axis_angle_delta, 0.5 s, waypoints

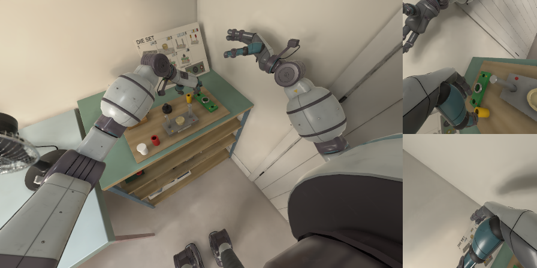R 680 -373 365, 56 83 -1, 83 -56 6, 119, tips 21 -14 152, 30 130 154, 6 130 155. L 759 -212 121, 40 -11 -91, 23 97 -2, 49, tips 21 -23 153, 30 -92 154, 6 -93 154. Base. Camera 168 -28 653, 50 -22 -84, -40 -92 0

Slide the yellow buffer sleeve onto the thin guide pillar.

right position: -0.1 0.0 0.1; thumb: 0.0 0.0 0.0; middle: 0.0 0.0 0.0
left position: 3.5 -1.1 -3.4; rotation: 0.24 -0.89 0.39 3.0; gripper: 4.9; thumb: 0.0 0.0 0.0; index: 0.0 0.0 0.0; middle: 0.0 0.0 0.0
base: 0.0 0.0 0.0
